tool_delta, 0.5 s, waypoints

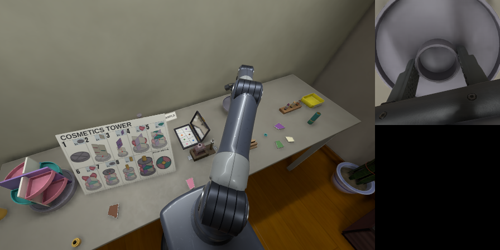R 307 703 732, 2 100 0, -43 0 90, 53. Base. Camera 760, 0 78 62, 100 0 0

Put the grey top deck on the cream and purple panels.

R566460423501478500490 B500500500
